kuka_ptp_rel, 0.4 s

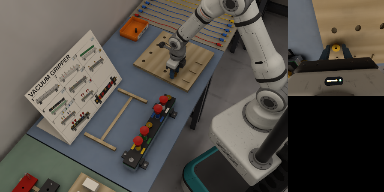R joints -18 33 120 0 26 -6, 491 137 36, 1 0 -100, 41 -91 0, 40. Torso joints 489. Base. Camera -238 788 1177, 49 -32 -81, -54 -84 0

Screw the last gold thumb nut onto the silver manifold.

PTP_REL {A1 0.02, A2 0.12, A3 -0.03, A4 -0.01, A5 -0.04, A6 -0.02}
GRIP(0.0)
